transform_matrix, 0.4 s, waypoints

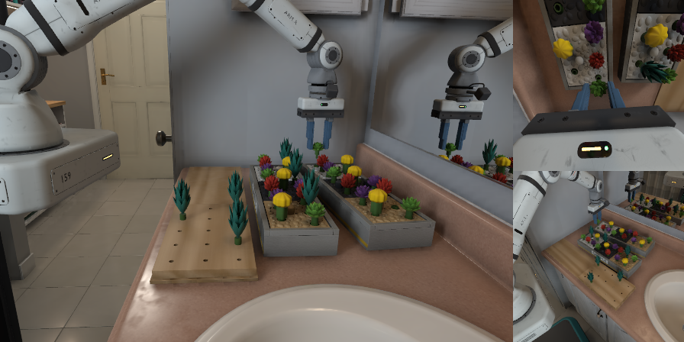R 657 298 109, 0 0 -100, -96 -27 0, 33. Base. Camera 577 -630 302, -8 96 -28, 100 9 2
matrix: 0.267 -0.964 -0.001 0.657 -0.964 -0.267 0.003 0.298 -0.003 0.000 -1.000 0.109; gripper: 0.033
base: 0.000 0.000 0.000

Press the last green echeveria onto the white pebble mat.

matrix: 0.267 -0.964 -0.002 0.656 -0.964 -0.267 0.002 0.298 -0.002 0.001 -1.000 0.086; gripper: 0.001
